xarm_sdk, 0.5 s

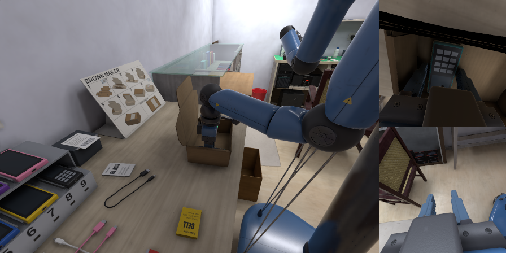R 7 -665 1058, -78 -11 -62, -15 99 0, 34. L 410 43 839, 0 0 -100, 16 -99 0, 62. Base. Camera 266 567 1266, 34 -79 -51, -93 -37 -3
right.set_servo_cartesian([6.8, -664.6, 1057.8, 179.7, -51.9, -171.4])
right.set_gripper_position(309)
left.set_servo_cartesian([410.4, 43.0, 838.8, -179.9, -0.2, 9.0])
left.set_gripper_position(562)
base.move(0.0, 0.0, 0.0)

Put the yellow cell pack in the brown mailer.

right.set_servo_cartesian([6.8, -664.7, 1057.8, 179.7, -51.9, -171.4])
left.set_servo_cartesian([406.4, 58.9, 915.1, -179.9, -1.9, 9.0])
